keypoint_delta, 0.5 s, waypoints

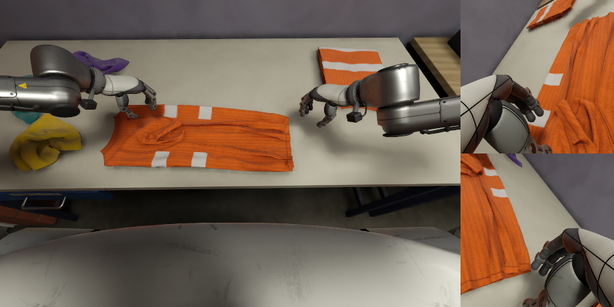R 264 494 391, 0 100 1, -60 0 80, 44, tips 14 21 134, 25 81 136, 7 81 136, -11 81 132. L -283 488 414, 0 100 -1, -74 0 -67, 44, tips 14 -21 134, 25 -81 135, 7 -81 136, -11 -81 132. Base. Head 0 62. Camera 1430, 0 88 47, 100 0 0

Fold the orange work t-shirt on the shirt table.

R477512451512501518487501477t500500500i500500500m500500500r500500500 L699504525493499523510499478t500500500i500501500m500500500r500500500 B500500500
